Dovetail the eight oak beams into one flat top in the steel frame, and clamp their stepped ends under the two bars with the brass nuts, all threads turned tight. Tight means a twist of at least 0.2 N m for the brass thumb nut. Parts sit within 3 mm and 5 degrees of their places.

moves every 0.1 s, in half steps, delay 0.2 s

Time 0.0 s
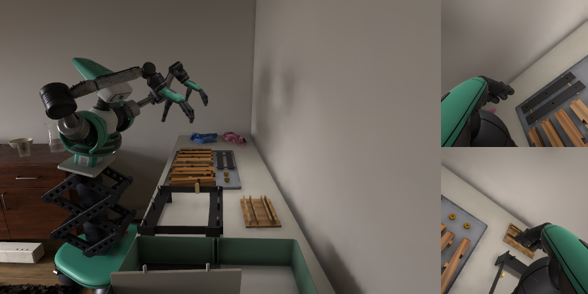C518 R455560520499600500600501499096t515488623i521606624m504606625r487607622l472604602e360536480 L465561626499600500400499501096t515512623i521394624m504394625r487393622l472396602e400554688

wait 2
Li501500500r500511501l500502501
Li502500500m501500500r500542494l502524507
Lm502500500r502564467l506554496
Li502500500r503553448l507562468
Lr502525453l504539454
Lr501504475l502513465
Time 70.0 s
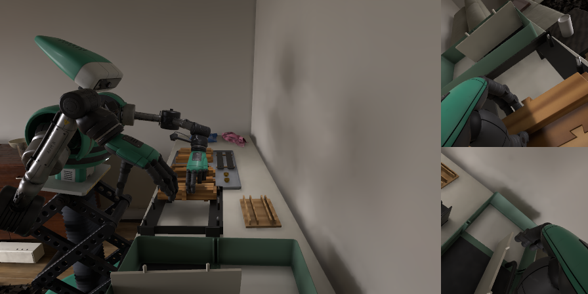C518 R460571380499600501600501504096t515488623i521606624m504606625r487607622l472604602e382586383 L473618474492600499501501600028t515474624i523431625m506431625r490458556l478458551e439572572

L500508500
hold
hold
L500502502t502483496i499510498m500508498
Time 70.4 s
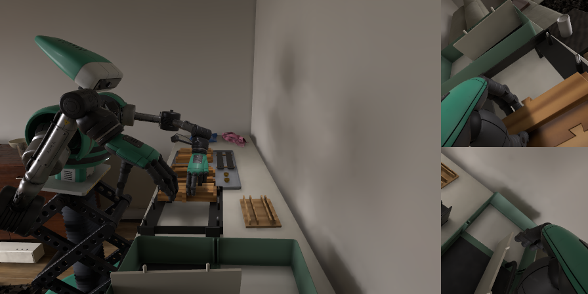C518 R460571380499600501600501504096t515488623i521606624m504606625r487607622l472604602e382586383 L473619474491600499501501600028t515474624i523431625m506431625r490458556l478458551e439573571

Lt500497500i500502500m500501500
Lt500501500i500499500m500499500
Lt500502500i500499500m500499500
Lt500503500i500499500m500499500
Lt500504500i500498499m500498499
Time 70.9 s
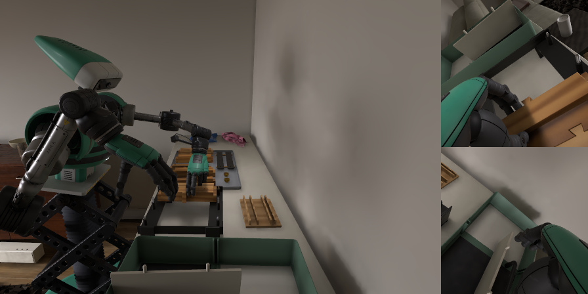C518 R460571380499600501600501504096t515488623i521606624m504606625r487607622l472604602e382586383 L473619474491600499501501600030t515475624i523429626m506429625r490458556l478458551e439573571

Lt500505500i500497499m500497499
Lt500505500
L500502500t500505500i500499500m500499500
Lt500505500m500501500
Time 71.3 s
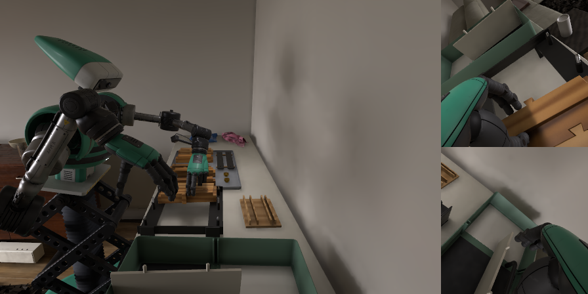C518 R460571380499600501600501504096t515488623i521606624m504606625r487607622l472604602e382586383 L473620474491600499501501600034t515477624i523427625m506427625r490458556l478458551e439573571

hold
hold
L506484499m500501500
L518468496500500498500t500503501e505478492
L543470490499500492500t500500501r500501502l500501502e508476473
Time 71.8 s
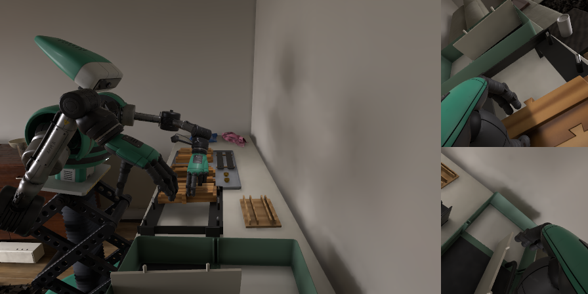C518 R460571380499600501600501504096t515488623i521606624m504606625r487607622l472604602e382586383 L474619474491600500501501600040t515482624i523426625m506427624r490458556l478458551e439573571

L565490484501500490500t500498500m500499500r500501504l501502503e506486453
L569502482501500490500m500499501r500503505l501502506
L557506485501500490500r500501506l500500504
L534502493l500501503
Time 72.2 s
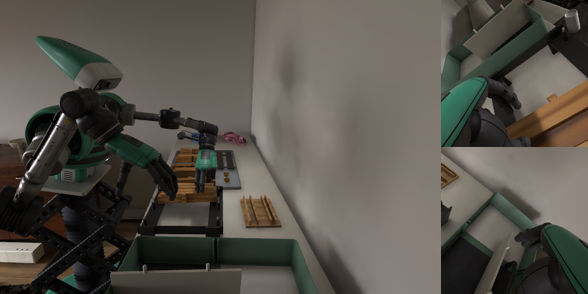C518 R460571380499600501600501504096t515488623i521606624m504606625r487607622l472604602e382586383 L484615472496600500501500600040t515481624i523426625m506427624r490459559l478460553e440570565

Lr500499503l500500502
Lr500500502
Lr500500502l500500502
L500502500
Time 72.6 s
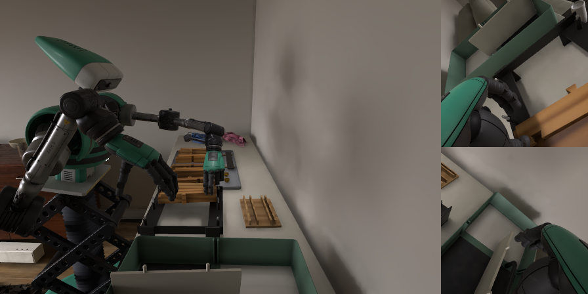C518 R460571380499600501600501504096t515488623i521606624m504606625r487607622l472604602e382586383 L490616470499600500501500600039t515480624i523426625m506426625r490459564l478461557e440569558

L500504500500500498500r500500501
L500508500l501500501
L500510500
L500512500
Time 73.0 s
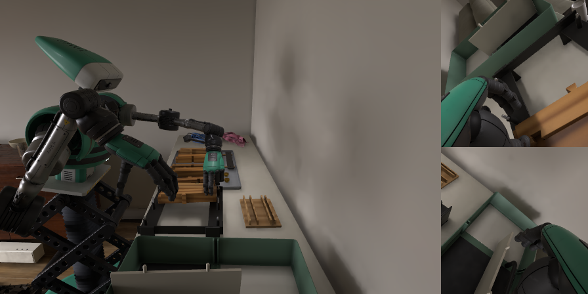C518 R460571380499600501600501504096t515488623i521606624m504606625r487607622l472604602e382586383 L490617470500600500501500600039t515480624i523426625m506426625r490460565l478461559e440570559

L500512500t500500501
L500512500
L500510500
L500508500
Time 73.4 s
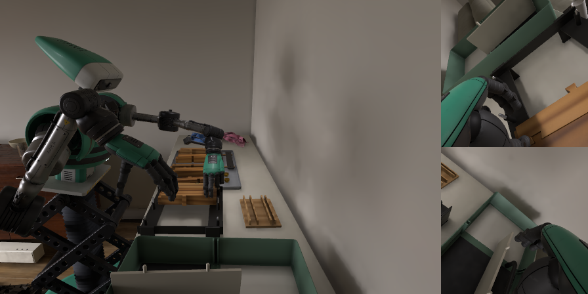C518 R460571380499600501600501504096t515488623i521606624m504606625r487607622l472604602e382586383 L490619470500600500501500600039t515481624i523426625m506426625r490460566l479461560e440571558

L500508500
Lt500499500
hold
Lt500499499
L500504502498498500500
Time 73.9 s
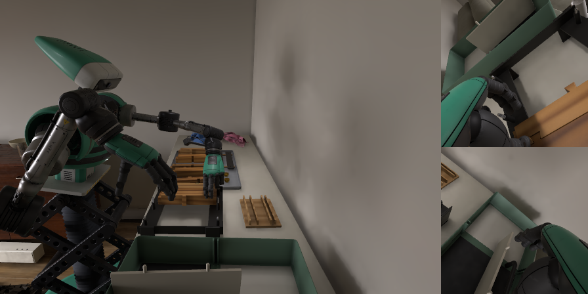C518 R460571380499600501600501504096t515488623i521606624m504606625r487607622l472604602e382586383 L490620470500600500501500600039t515481625i523426625m506426625r490460566l479461560e440571558

L499482506498494500500t500498500i500501500m500501500
L495460516500486500500
L488456543500466500500e499468576
L480474568500446500500
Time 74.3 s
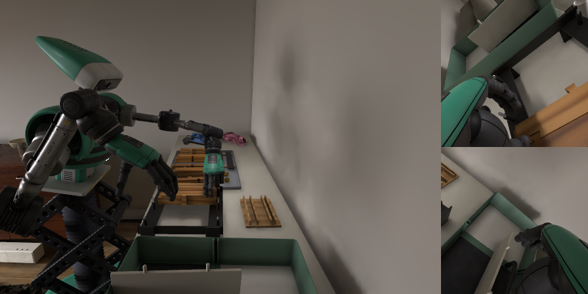C518 R460571380499600501600501504096t515488623i521606624m504606625r487607622l472604602e382586383 L490617471500600500498500600038t515479624i523426625m506427625r490460566l479461560e440571560

L475484582498434500500t500501500
L473490583498432500500
L473492581498432502500
L473496579500434502500
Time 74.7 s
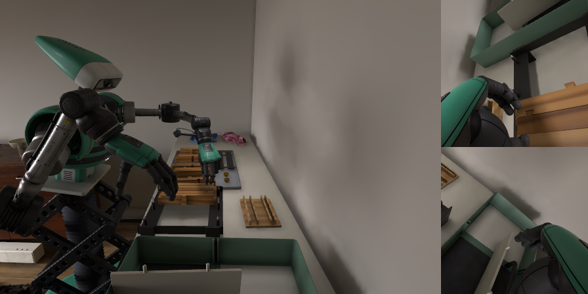C518 R460571380499600501600501504096t515488623i521606624m504606625r487607622l472604602e382586383 L486612486501600500459500591037t515479624i523427625m506427625r490460566l479461560e438564579

L475500580500432502500e469476561
L477500580500432502500
L475500580500432502500
L475500582502432502500
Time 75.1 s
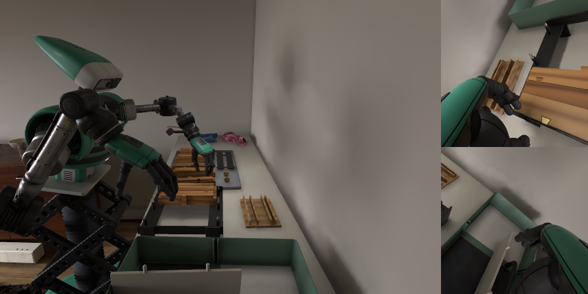C518 R460571380499600501600501504096t515488623i521606624m504606625r487607622l472604602e382586383 L481611503501600499421501561037t515480624i523427625m506427625r490460566l479461560e431559597

L477500582502432502500
L477500580502432502500e480492526
L477502580502432502500e482492524
L475500582502432502500e484494519
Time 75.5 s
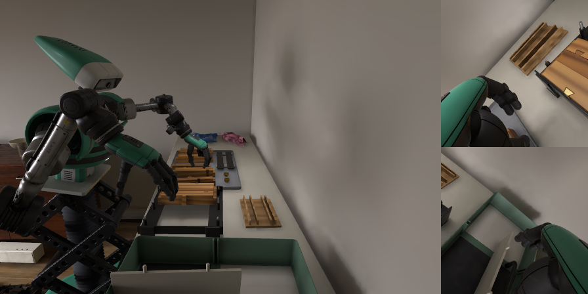C518 R460571380499600501600501504096t515488623i521606624m504606625r487607622l472604602e382586383 L476611520501600499401501516037t515480624i523427625m506427625r490460566l479461560e425558606

L475500582502432502500e484498519
L475500582502432502500e485500515
L477502582502432504500e487502513
L475502582502432504500e487504513
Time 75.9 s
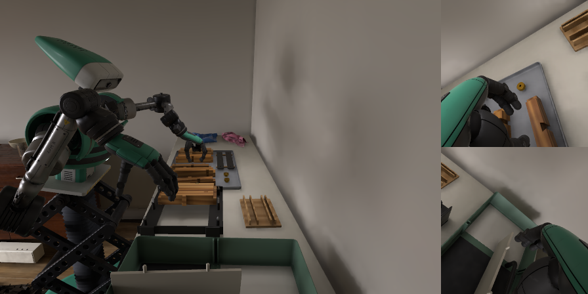C518 R460571380499600501600501504096t515488623i521606624m504606625r487607622l472604602e382586383 L471611537501600499405501468037t515480624i523427625m506427625r490460566l479461560e421557611

L477502582502430502500e487506513
L477506580502430502500e485496515
L475516582500432504500e483480512
L475530582500432504500e481474514
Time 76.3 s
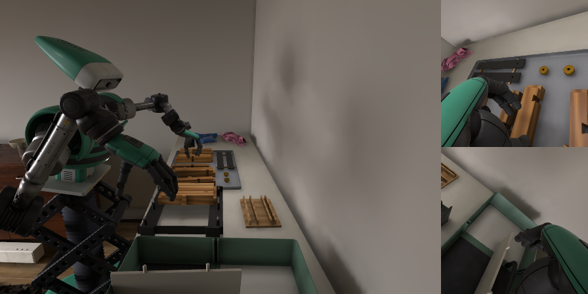C518 R460571380499600501600501504096t515488623i521606624m504606625r487607622l472604602e382586383 L467611555501600499432500426037t515480624i523427625m506427625r490460566l479461560e417558615

L475548582502432504500e483488514
L477560580502434502500e487508509
L482560568500444502500
L486548551500456502500
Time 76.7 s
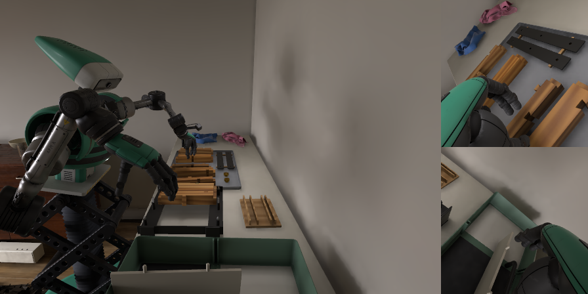C518 R460571380499600501600501504096t515488623i521606624m504606625r487607622l472604602e382586383 L462619572500600500475500403037t515480624i523427625m506427625r490460566l479461560e413554619

L490528529500476502500
hold
hold
L500498500502500500500
